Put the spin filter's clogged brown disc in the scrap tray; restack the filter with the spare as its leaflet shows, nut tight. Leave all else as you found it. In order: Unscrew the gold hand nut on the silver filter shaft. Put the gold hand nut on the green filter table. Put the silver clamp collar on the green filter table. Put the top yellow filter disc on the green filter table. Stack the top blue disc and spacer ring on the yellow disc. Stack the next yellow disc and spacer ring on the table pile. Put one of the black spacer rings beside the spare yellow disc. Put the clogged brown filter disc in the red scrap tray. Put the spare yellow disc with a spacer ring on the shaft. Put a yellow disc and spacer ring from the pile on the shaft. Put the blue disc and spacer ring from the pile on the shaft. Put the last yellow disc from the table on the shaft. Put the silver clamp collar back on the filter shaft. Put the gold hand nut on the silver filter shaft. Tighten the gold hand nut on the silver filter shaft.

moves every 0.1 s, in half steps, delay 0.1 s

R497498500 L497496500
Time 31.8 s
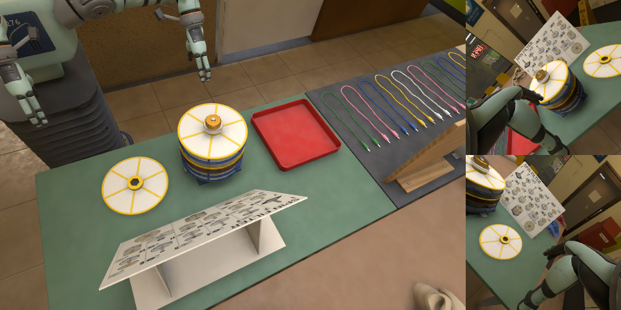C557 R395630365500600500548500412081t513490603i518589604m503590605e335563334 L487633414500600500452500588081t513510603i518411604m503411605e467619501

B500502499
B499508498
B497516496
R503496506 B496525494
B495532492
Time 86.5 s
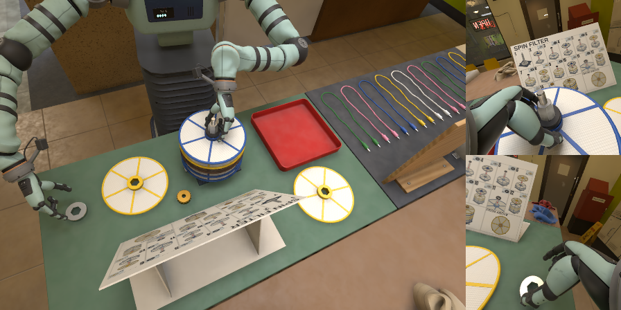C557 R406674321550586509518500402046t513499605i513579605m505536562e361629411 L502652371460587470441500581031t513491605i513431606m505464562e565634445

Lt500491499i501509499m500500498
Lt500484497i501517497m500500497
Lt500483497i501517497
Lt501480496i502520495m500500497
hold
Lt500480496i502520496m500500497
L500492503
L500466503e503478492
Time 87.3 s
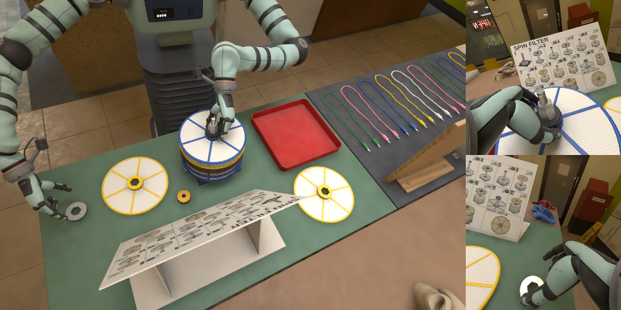C557 R406674321550586509518500402046t513499605i513579605m505536562e361629411 L502653371460587471442500581026t514488604i513434605m505464557e565634445

L501438501t501480496m500500498e503460486
L503412503
L506394503
L518394499500498500500m500499498
L537408493500494500500
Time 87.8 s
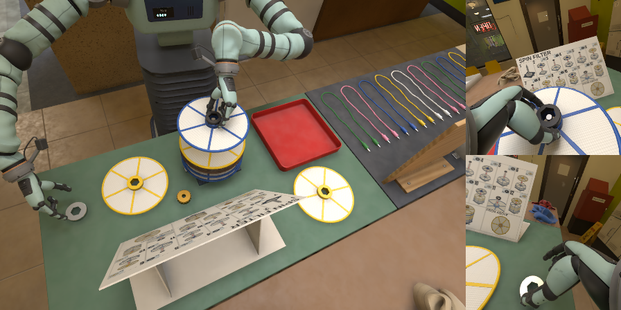C557 R406674321550586509518500402046t513499605i513579605m505536562e361628411 L502635371460587471442501581026t512487604i513434605m505463555e566623441

L567442484500488500500
L594474477500482500500
L605492475500480500500
L608496475500480500500
L605496475500478500500
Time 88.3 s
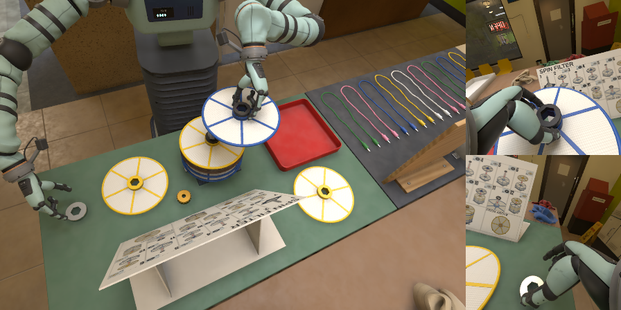C557 R406674321550586509518500402046t513499605i513579605m505536562e361628411 L522622365464587466432500573026t512487604i513434605m505462553e572614444

L603496475499478499500
L603500475499480499500
L603508475499480499500
L597530478499480499500
L586552480497482500500
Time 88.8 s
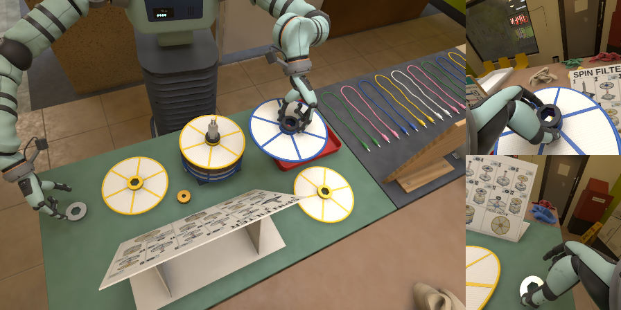C557 R406674321550586509518500402046t513499605i513579605m505536562e361628411 L551623356471587460419500559026t512487604i513434605m505463553e577614449

L574570483497486500500
L566582485499488499500
L561586486499488499500
L560586485499486499500
L560586485499486499500
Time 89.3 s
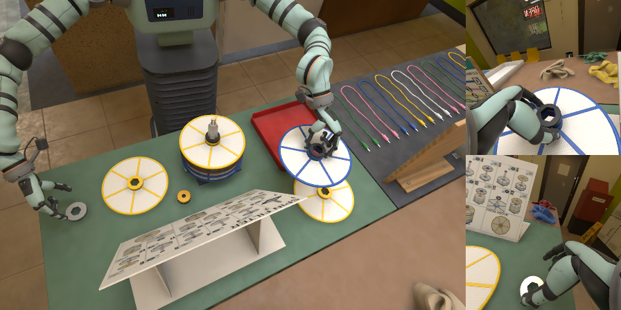C557 R406674321549586509518500402046t513499605i513579605m505536562e361628411 L572643350476587456412500547026t512487604i513434605m505463553e577623452

L558588486499488499500
L560588488499488499500
L554584488499488499500t503480496
L541570491499492499500
L527552494499494499500
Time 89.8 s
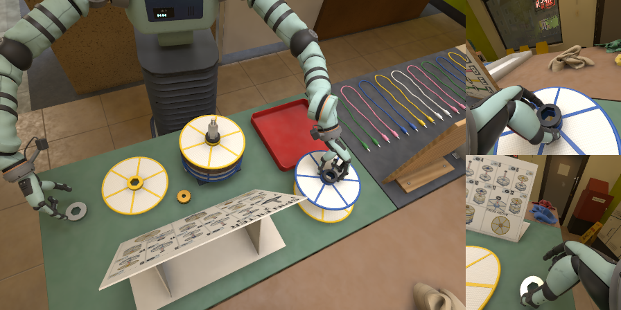C557 R406674321549586509518500402046t513499605i513579605m505536562e361628411 L589667345482587454407500536026t512487604i513434605m505463553e572630449

L513528499
hold
L497498503
hold
hold
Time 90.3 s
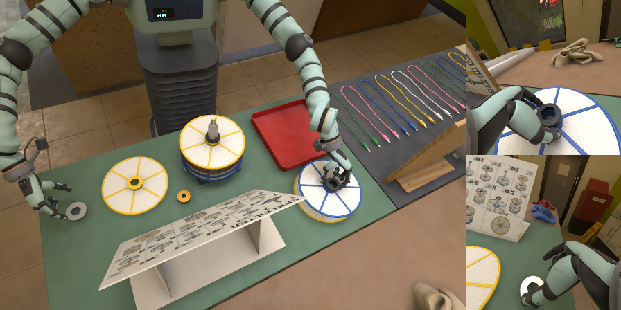C557 R406674321549586509518500402046t513499605i513579605m505536562e361628411 L593675343484587453406500534026t514487604i513434605m505463553e569632447

hold
hold
L496496504
hold
hold
hold
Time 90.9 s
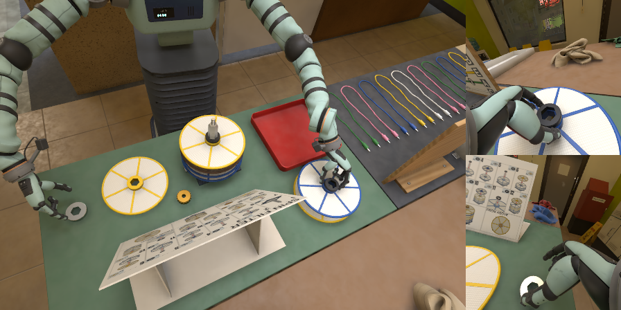C557 R406674321549586509518500402046t513499605i513579605m505536562e361628411 L593675343484587453406501534026t514487604i513434605m505463553e569632447

L500510503
L501524504
L500528506
L500524506
L498514504
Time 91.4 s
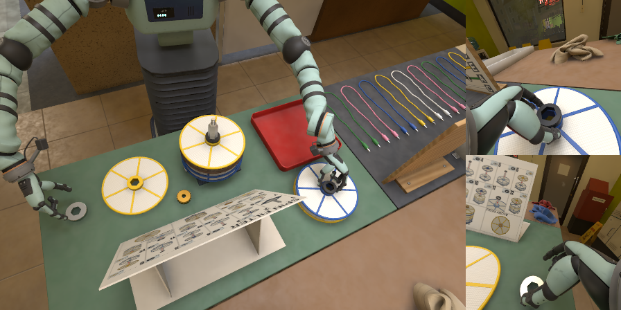C557 R406674321549586509518500402046t513499605i513579605m505536562e361628411 L593681343484587453406500534026t514487604i513434605m505463553e567634446

L500504503
L500498503
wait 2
Lt500485498i501515498
Lt500495500i500505500
Lt500501500i500499500
Lt500501500
Lt500502500i500499500
Lt500502500i500498500
